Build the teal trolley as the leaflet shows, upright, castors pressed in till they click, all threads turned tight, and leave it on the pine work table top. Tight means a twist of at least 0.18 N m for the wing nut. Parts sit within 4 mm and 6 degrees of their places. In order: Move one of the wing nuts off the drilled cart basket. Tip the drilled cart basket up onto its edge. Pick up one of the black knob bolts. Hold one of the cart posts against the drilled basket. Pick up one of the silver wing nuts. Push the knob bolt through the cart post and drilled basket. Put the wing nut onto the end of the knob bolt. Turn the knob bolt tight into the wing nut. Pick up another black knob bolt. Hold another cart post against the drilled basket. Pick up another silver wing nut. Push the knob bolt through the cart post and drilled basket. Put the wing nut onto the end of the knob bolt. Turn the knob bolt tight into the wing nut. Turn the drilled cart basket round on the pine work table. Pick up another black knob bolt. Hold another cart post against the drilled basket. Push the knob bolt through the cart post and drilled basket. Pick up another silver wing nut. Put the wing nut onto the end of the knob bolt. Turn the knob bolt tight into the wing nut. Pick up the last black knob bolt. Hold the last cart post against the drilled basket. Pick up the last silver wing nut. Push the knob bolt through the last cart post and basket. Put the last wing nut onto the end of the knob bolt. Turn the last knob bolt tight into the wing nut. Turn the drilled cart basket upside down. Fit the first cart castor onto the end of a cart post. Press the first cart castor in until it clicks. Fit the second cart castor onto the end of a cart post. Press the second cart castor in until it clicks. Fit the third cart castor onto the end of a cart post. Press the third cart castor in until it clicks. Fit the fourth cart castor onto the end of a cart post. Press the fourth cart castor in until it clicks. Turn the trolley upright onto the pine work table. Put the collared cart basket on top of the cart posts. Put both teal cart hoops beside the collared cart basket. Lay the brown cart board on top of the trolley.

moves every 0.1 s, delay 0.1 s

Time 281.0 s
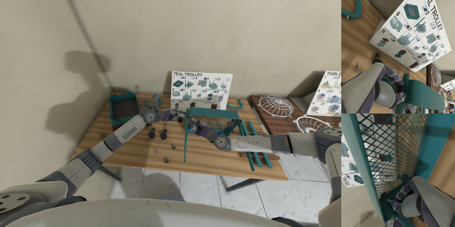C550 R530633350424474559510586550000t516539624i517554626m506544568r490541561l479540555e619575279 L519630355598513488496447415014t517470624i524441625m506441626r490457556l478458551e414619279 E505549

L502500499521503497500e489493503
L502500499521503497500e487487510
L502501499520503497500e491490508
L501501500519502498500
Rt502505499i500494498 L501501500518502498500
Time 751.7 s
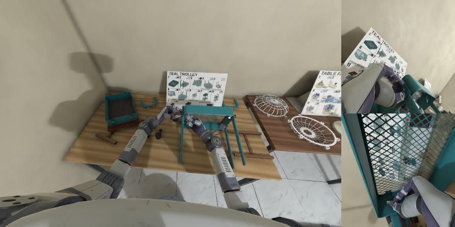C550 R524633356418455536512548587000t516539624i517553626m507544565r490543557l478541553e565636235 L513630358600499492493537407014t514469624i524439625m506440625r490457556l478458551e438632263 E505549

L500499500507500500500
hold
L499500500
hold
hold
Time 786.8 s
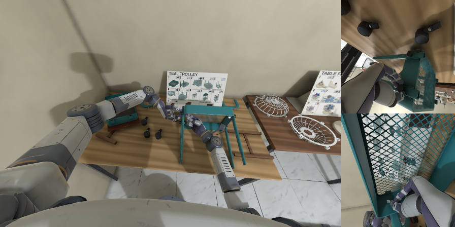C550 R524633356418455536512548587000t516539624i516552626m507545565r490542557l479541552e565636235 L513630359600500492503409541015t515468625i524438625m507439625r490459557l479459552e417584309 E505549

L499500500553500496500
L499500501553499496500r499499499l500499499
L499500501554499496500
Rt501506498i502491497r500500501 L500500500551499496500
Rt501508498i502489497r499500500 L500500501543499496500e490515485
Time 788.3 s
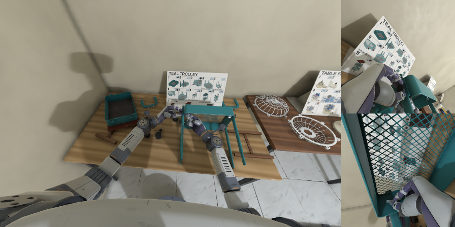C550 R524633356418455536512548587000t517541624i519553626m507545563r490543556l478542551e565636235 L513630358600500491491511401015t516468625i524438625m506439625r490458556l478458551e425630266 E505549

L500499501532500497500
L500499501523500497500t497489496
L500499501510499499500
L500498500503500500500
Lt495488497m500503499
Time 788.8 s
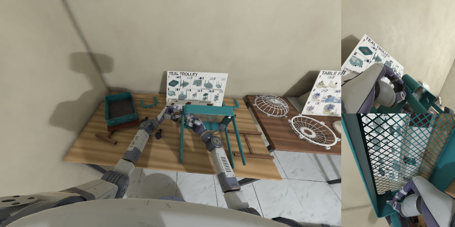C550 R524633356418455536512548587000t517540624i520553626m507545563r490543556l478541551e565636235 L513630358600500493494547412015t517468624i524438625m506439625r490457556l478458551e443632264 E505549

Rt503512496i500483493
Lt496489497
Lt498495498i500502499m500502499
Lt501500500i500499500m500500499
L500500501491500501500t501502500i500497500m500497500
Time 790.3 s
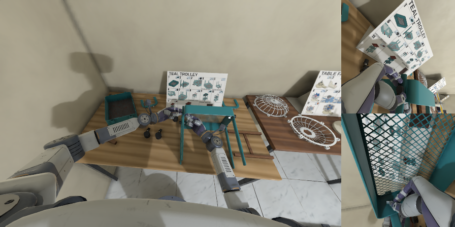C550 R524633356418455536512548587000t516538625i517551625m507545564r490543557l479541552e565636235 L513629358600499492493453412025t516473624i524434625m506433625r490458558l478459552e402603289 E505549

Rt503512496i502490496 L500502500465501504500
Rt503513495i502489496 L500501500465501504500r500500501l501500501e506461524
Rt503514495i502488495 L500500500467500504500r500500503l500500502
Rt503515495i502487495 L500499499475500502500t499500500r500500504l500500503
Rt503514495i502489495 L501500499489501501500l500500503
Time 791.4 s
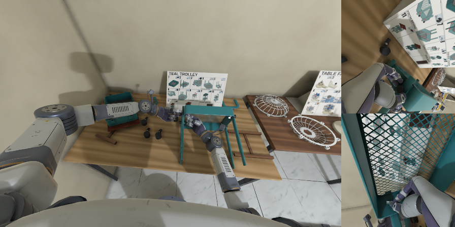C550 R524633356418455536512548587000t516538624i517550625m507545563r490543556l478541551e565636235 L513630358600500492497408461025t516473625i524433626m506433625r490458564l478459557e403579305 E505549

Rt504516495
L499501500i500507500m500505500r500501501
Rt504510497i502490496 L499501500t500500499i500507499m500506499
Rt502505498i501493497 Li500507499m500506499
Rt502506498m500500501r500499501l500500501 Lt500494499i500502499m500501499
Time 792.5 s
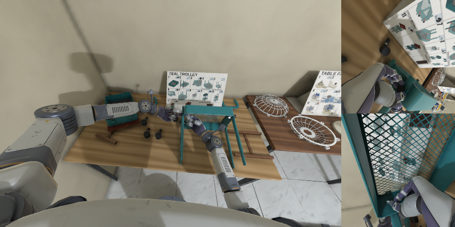C550 R524633356418455536512548587000t516539624i516553626m507545565r490542558l479541552e565637235 L513630358600500492497408460014t515469625i524441625m506439625r490460563l479461556e402579305 E505549

L499501500506500500500r500500497l500500498
L499501500518500499500
L499501500528500497500m499505498r500499497l500499498
L500500500535500496500
L501499500537500497500t497487496l500499498
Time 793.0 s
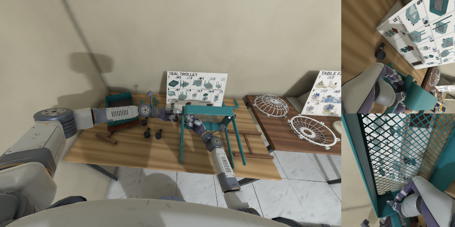C550 R524633356418455536512548587000t516539624i516553626m507545565r490542558l479541552e565637235 L513630358600500492495420440014t518469625i523440626m506440625r490460559l479460553e401583302 E505549

L501499500534500497500e503557463
L501499500530500497500t494487496r500499499l500499499e513566455
Rt502508498i501491497 L501500500528499497500e525566450
Rt502506498i501492497 L501500500529499497500t492488496
L500502499530500497500i500503499r499499499
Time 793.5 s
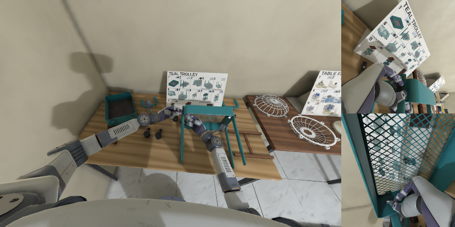C550 R524633356418455536512548587000t516539624i516553626m507545565r490542558l479541552e565636235 L513629359600500491492469405012t520468624i523442625m506440625r490458557l478459551e405611283 E505549

L499503499530499497500
L499504500531499497500e555529471
L499504500530499497500e547516485
L499505500523499497500
Lt489492497m501506498r500499500
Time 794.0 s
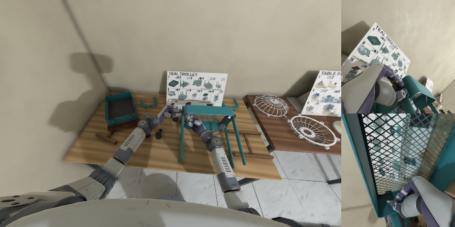C550 R524633356418455536512548587000t516539624i516553626m507545565r490542558l479541552e565637236 L513629359600500491492525404009t522465624i523444624m506439625r490458556l478458551e432631265 E505549

L499504501503500499500
L499504501501500500500
Rl500500501 Lm500504499
L499504501t494496499i500501500m500502499
Lt500499500i500499500m499500500
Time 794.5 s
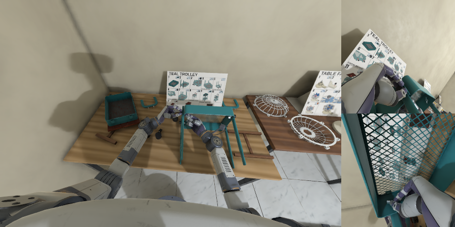C550 R524633356418455536512548587000t516539624i516553626m507545565r490542558l478541552e565637236 L513629358600499492493534406008t523464623i523443625m507439625r490457556l478458551e436632264 E505549

L499504501493500501500t500502500i500498500m500498500
L499503501480500502500t499505500i500496500m500496500
L500502501472500502500t495507500i500493500m500494500r500501502l500501501
L500500501470500502500t491508500i500492500m500496500r500502506l501503503
L501499500471500502500t489507500r500501504l501502505e446467533
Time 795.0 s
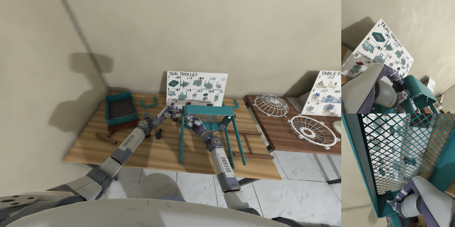C550 R524633356418455536512548587000t516539624i516553626m507545565r490542558l478541553e565637235 L513630358600500492492504400020t523470624i524437625m506434625r490458557l478459552e427630266 E505549

L501499500472500502500r500503504
L501500499472500503500t497500501r500502504l500500502
L501501499473501503500t500499501r500501505l500500502e468437550
L500502500473501502500i500499501
L500501500472500502500t501499500l501500502e492446537
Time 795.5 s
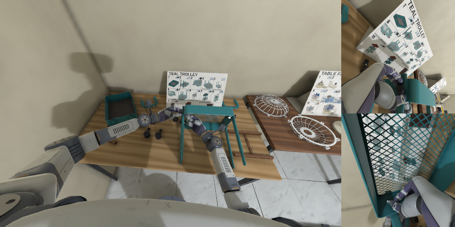C550 R524633356418455536512548587000t516539624i516552626m507545565r490542558l478541553e565637235 L513630358600499493493450414027t514474625i524433625m506433625r490460566l478461557e401598292 E505549

L500500500464500503500e499448533
L500501500454501504500i500501500l500500502
L500500501449501505500
L501501499448501505500l500500501e518483518
L501500499447501504500
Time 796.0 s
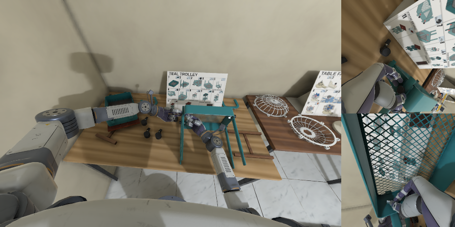C550 R524633356418455536512548587000t516539624i516552626m507545565r490542558l478541553e565637235 L513630359600500493498405468026t515474624i524433626m506433625r490460566l478461559e402582303 E505549

L502499499447501503500
L502498499447501503500
L502498499449501503500e544512512
L502498499456501502500e544519506
L502500498465501501500e541520503
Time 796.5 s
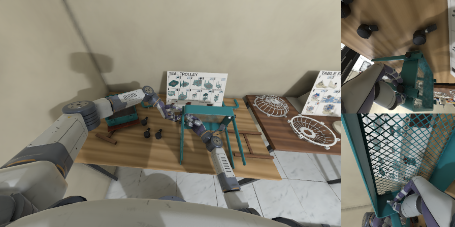C550 R524633356418455536512548587000t516539624i516552626m507545565r490542558l478541553e565636235 L512630359600501493505420560026t515474624i524433626m506433625r490460566l478461559e419581312 E505549

L502500498479501500500
hold
hold
hold
hold
Lt500495500i500506500m500504500
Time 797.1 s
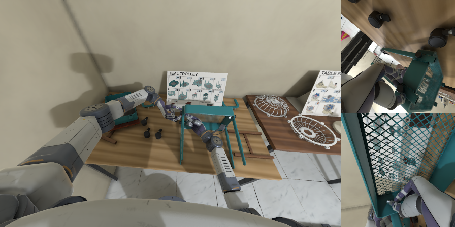C550 R524633356418455536512548587000t516539624i516552626m507545565r490542558l478541553e565636235 L513629359600500492506438578026t515474624i524433626m506433625r490460566l478461559e431586312 E505549

hold
Lt500495500i500506500m500505500
Lt500496500i500506500m500505500
L501500500t500501500i500501500m500502500
Lt500495499i499503499m500501499r500500499
Lt501490497i499504498m500503498r500500497l501500498
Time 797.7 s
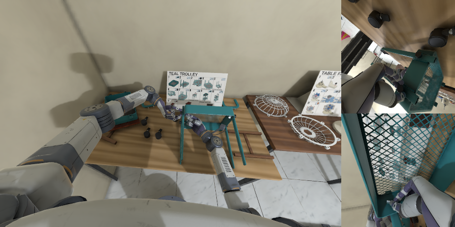C550 R524633356418455536512548587000t516539624i516552626m507545565r490542558l478541553e565636235 L513630358600500492506438578017t515470625i524439626m506438626r490460566l478461559e431586312 E505549

Lt501487496i499506498m500504498
Lr500500497l501499497
Li498507498m500505498r500500497
Lr500500497l501500498
Lr500500497l500500498
L500500500501500500500
L500500500509500499500i499507498r500499497l500500498
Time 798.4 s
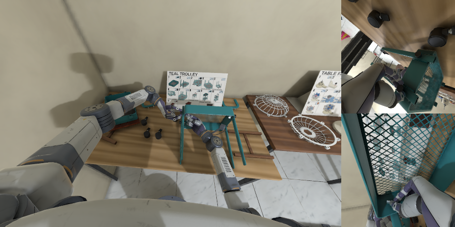C550 R524633356418455536512548587000t516539624i516552626m507545565r490542558l478541553e565636235 L513630358600500492506437578015t515468624i524439626m507438625r490460560l479460555e431586312 E505549

L500500500520499499500
L499500500531499498500r500499498l500499498
L499500500537500497500
L500500500535500497500
L499500500528500498500t496489497r500499499l500499499
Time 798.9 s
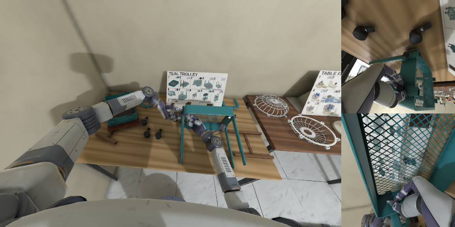C550 R524633356418455536512548587000t516539624i516552626m507545565r490542558l478541553e565636235 L513629358600500492503408539014t519468624i524440626m506439624r490459558l478459552e418585309 E505549

L499500500517500499500
Lt493490497m500504499l500499499
Lt492490497r499499499
L500500500
L500500500501500500500
L500500500511500499500
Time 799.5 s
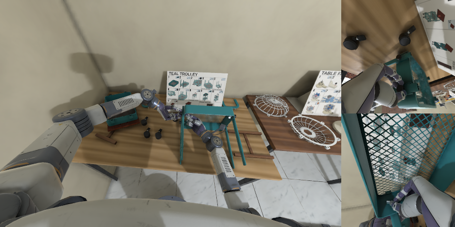C550 R524633356418455536512548587000t516539624i516552626m507545565r490542558l478541553e565636235 L513629358600500492502402520013t519467624i524440626m506439625r490458556l478458551e411586306 E505549

L500500500523500498500
L499500499530500497500e482503489
Rt502508498i501491497 L499500498529500497500t492490497i500503499m500505498r500499500
Rt502507498i501493498 L500500498519499499500
Rt502509497i501492497l500500499
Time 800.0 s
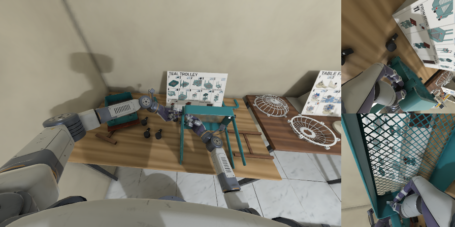C550 R524633356418455536512548587000t516538625i517552626m507545565r490542558l478541553e565637235 L513629359600500493498403476010t520465624i524443625m506438625r490457556l478458551e404588302 E505549

Rt503511497i502491497m500500499r500501499 L500501498501500500500m500507497
Rt503512496i502490496m500500498r500501498
Rt503514496i502488496l500500499
Rt502512496i501490496 Lt493494498i500501500m500506498
Rt501504499i500496499m500500501r500500501 Lt497498499i500501500m500502499
Rt500499500i500501500l500500501 Lt500501500i500499500m500499500
Rt500497500i500503500 Lt499503500i500497500m500497500
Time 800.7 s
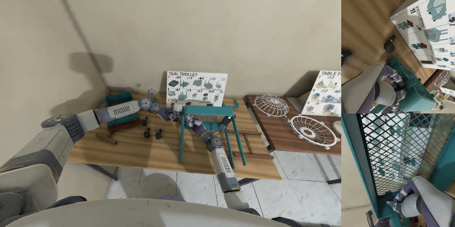C550 R524633356418455536512548587000t516538625i517551626m507545563r490543556l478541551e565637235 L513629359600500493498403475011t520466624i524443625m506437625r490457556l478458551e404588302 E505549

Rt501495500i500507501 L500501499t499505500i500495500m500495500
Rt500493500i498514501m500499504r500498503l500500501 Lt496508500i500490500m500493500r500500503l500500502
Rt500493500i498516500m500500506r500499504l501498505 Lt495508500m500497500r500502506l501502505
Ri499507499m499500506r500498506l501499504 Lt496504500r500501504l501503504
Rt499496500i500500499m499500502r500499505 Lr500502505l501502504
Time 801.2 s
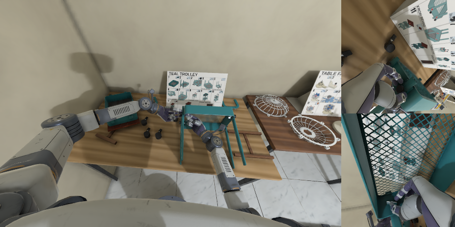C550 R524633356418455536512548587007t516531625i515562627m507544568r490541560l478541554e565636235 L513630358600500493498403475027t518474624i524433625m506430625r490458559l478459553e404588302 E505549

Ri500496500m500500502r500499503l500500502 Ll500500503
Rt498499500m500500502r500500502 Lr500502503
Lr500500502l500500502
Rm500500502r500500501l501500501 Lt499500500r500500502
Rt498500500
hold
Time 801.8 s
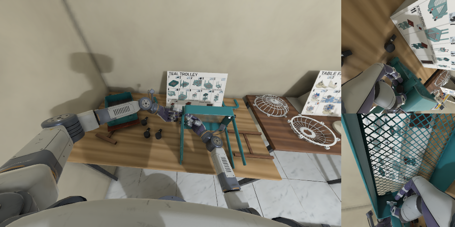C550 R524633356418455536512548587009t516529624i515561626m506544573r490540566l479540558e565636235 L513630358600500493498403475029t515475624i524432625m506431625r490460566l478461559e404588302 E505549

Rt498501500m500499501l500499501
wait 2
R499500500501499500500t498501500 L500500500501500500500
R499500500503499500500e500500503
R498501501504499501500t498501500e499500505 L499500499501500500500
R498501501505498501500 L499500499502500500500
R498501500506498501500 L499500499503500500500
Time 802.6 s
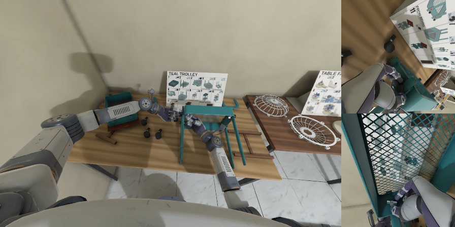C550 R524633356418453533510545589007t515530624i515561626m506543574r490540566l479539559e564636237 L513629358600500493498404474029t515475624i524432625m506431625r490460566l478461559e403588301 E505549

R497500500506498501500
R498500500505498500500 L499500499501500500500
R498500500503499500500t497499500 L499500499501500500500
R498500500
Ri500500499 L500500500
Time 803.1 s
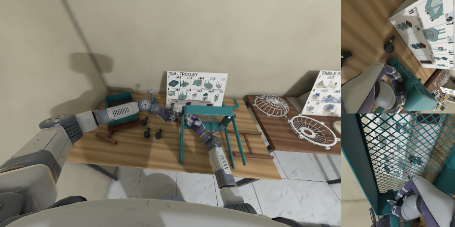C550 R523633356418450526507537593005t515532624i515561626m506543574r490540566l479539559e561636239 L513630358600500493498404471029t515475624i524432625m506431625r490460566l478461559e403587301 E505549

hold
Rt497498500
Rt498504500i500497500 Lt500496500i500504500m500505500
Rt499504500
Lm500505500
Rt499505500i500496500 Lt500497500i500504500m500505500
Rt499505500 Lt500497501m500505500
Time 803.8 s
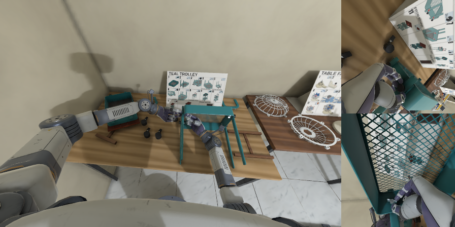C550 R523633356418449526506537593001t516534624i516557625m506543574r490540566l479539559e561636239 L513630358600500493498404471021t515472624i524435625m506436625r490460566l478461559e403588301 E505549

Rt499505500 Lt500497500i499504500m500505499
Rt499506500i500502500 Lt500501500i499505500m500500499
Rt499503500i500499500 Lt500496499i499501500m500502499l501500500
Rt499505498i501495499m500500499r500500499 Lt501491498i499502499m500504499r500500498l501500499
Rt500509496i502490497m500500497r500500497l501501498 Lm500505499r500500497l501500497
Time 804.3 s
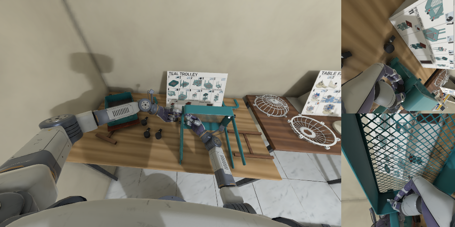C550 R523633356418449526506537593000t516539625i516556626m506543574r490540566l479539559e561636239 L513630358600500493498404471016t515470624i524438626m506439625r490460566l479461559e403588301 E505549

Rt500511495i502488495 Li500503499
Rt499507497i501493497m500500497r500500497l501500497 Li500504499r500500497l501500497
Rt499503499i500497499m500500497r500500497l500500498 Lm500504498r500500497
Rm500500497l500500498 Ll500500498
Rm500500497r500501498l500501498 Lr500500497l500500498
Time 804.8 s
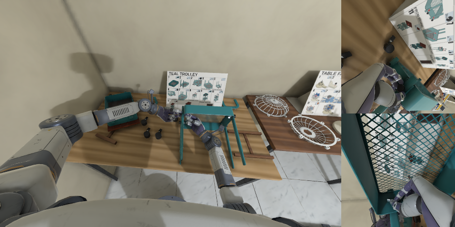C550 R523633356418449526507537593000t516540624i516555625m507544570r490540561l479540556e561636239 L513630358600500493498404471015t515469624i524438625m506440626r490460561l479461555e403588301 E505549

Rt500505498i501494498
Rt500511496i502488496r499501498 Lr500499497l500499498
Rt501515494i503484494m500501498l500501498
Rm500500497r500501498
Rt501515494m500500497r500501498l500501498 Lr500499499l500499499
Rm500501498r500501498
Ri502485493m500501498r500501498l500500499
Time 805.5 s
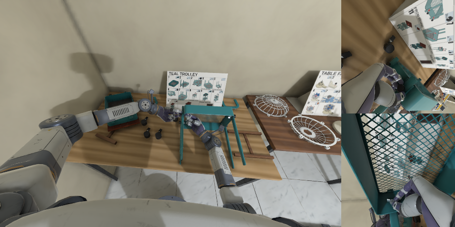C550 R523633356418450526507537593000t517541624i517553625m507544564r490542558l478542552e561636239 L513630358600500493498404471015t515469624i524438625m506440625r490459557l478459552e403588301 E505549

Lr500498499
R500500500498500500500e507499499
R500499499496500501500e515499496
R500499498492500501500e524499494
R500498497488500501500
R500498497486500501500t502518493i502481491l500500499 L500500501
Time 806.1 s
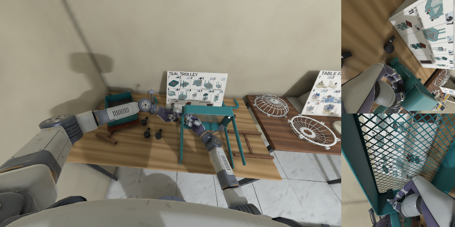C550 R523633356418451531506546589000t516541624i518554625m507545563r490543556l478541552e570636237 L513630358600500493498404471015t515469624i524438625m506440625r490457556l478459551e403588301 E505549

R499498497485500501500t503521491i503477489
R499497497485500501500t504523489i504473486 Lt501491497
R499497497486499501500t505526487i505470483 Lt501490497i499504499m500505498
R498497497488499501500t506528485i507467480 Lt501489497
R496496497490499501500t506529484i507466479
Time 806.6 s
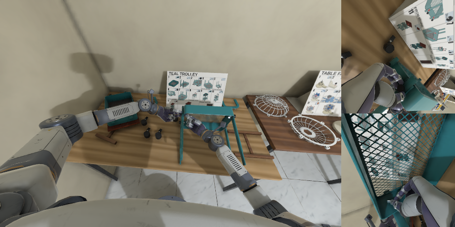C550 R523632355419460543505568573000t515543623i516555625m507545563r490543556l478541551e596626242 L513630358600500493498404471015t515469624i524439625m506440625r490457556l478459551e403588301 E505549

R496496496490499501500e554448543
R498496496488499501500i507466480e547440548 L500501501t502489497
R499496496486499501500e534443543
R500495496485499501500e523448537 L501501502
R500495496486499500500e515455530
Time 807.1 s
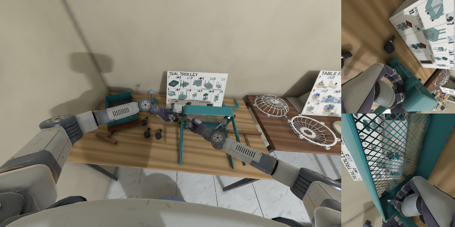C550 R523632354420468551504582557000t515544622i517555626m507545563r490543556l478541551e617598264 L513630358600500492498404471015t514470624i523440625m506441625r490457556l478459551e403588301 E505549

R499494496486499500500t507527485i507465479e510459526 L500502502
R499494496487499501500e507462523
R499494496490499501500 L499502502
R499495497493499501500
hold
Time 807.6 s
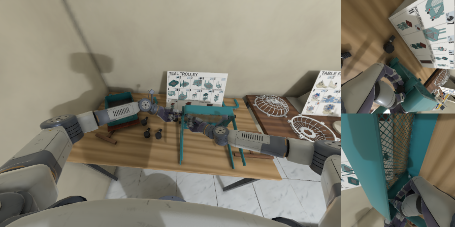C550 R523631353421480558503593536000t516544623i517555626m507545563r490543556l478541551e620582274 L513630358600500492498404471015t514471625i523441625m506442625r490457556l478459551e403588301 E505549

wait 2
Lt504486496i500501499m500502499
L499501502
R499497499502499500500t507527486e500498501
R499498500504499500500e500502499 L499500501
R499499500506499500500e499508496 L499500500
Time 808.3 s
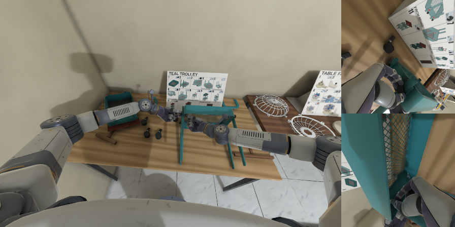C550 R523631353420481557503593536000t516544623i517555626m507545563r490543556l478541551e620581275 L513630358600500492498404471015t514471624i523440624m506441625r490457556l478459551e403588301 E505549

R499500501507499500500 L499499500
R499501502508499500500i508464478 L499499500
R499501502507499499500 Lm500505498
R500501501504500499500 L499500500
R500501501502500500500t506527486i507469482 Lt502492499i500502500m500504499
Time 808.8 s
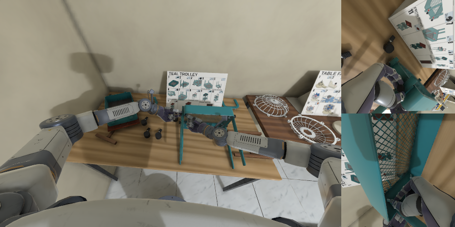C550 R523631354420475554503589546000t517542624i516553625m507545563r490543556l478541551e619588272 L513630358600500493498404471015t515469624i524439625m506439625r490457556l478459551e403588301 E505549

Rt505520491i505477488m500501499r499501499l500501500
Rt504513495i503484493
Lt502492498m499505498
Rl501500500
Rt502507498i501492497 Lt501496499i500501500m500503499
Rt500501500i499500500l500499500 Lt499500500i499500500m501500500
Rt500498500i500502500l499500500 Lt500502500i500498500m501497500
Rt500496500i499504500 Lt500504500i500496500m500495500
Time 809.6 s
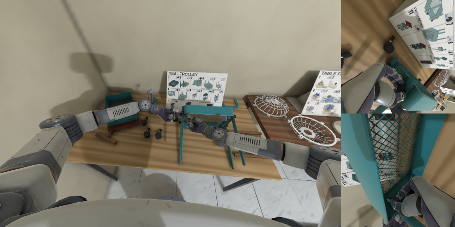C550 R523632354420474554503588547000t517540624i516554625m507546562r489544555l478542550e618589271 L513630358600500493498404471016t515469625i524438626m506439626r490457556l478459551e403588301 E505549

Rt500493500i499507500m500499503r500498502l501500501 Lt500509500i500490500m500489500r500501502l500500502
Rt499493500i499507500r500499503l502498505 Li500492500r500502504l500501504
Rm500499505r501498507l502498506 Lt500505500m500495500r500501503l500501503
Ri500504500m500499507r500499504l501499503 Li500499500r500501506l501502504
Rt499499500i500502500m500499504r501497504l501498503
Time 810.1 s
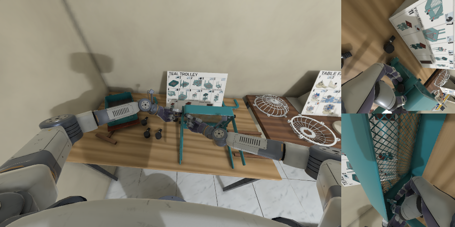C550 R523632354420474554503588547006t516532624i515562625m507544566r490541561l478540555e618589271 L513630358600500493498404471035t515478625i524428625m506428626r490459560l478460555e403588301 E505549

Ri500500501r500498503l501499503 Lt500499500r500501505l501501504
Rt499500500i500499500m500500502r500500504 Ll500500502
Rt499500500r500501503 Ll500500502
Rl500500501
Rm499500502l500500501 L499500500
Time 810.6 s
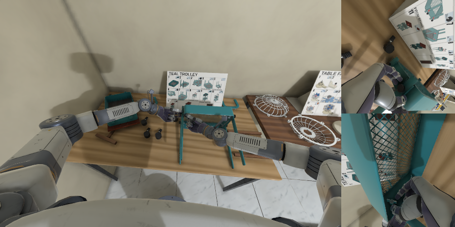C550 R523632354420474554503588547007t516531624i516562625m507544571r490540566l479539559e618589271 L513630358600500493498404471034t515478625i524428625m506428626r490460566l479461559e403588301 E505549

R502500499m499500502 L495500500
R506500498m500500502 L490500500
R508500495 L484500501
R509500491m500500501 L479500502
R507502485 L477500502
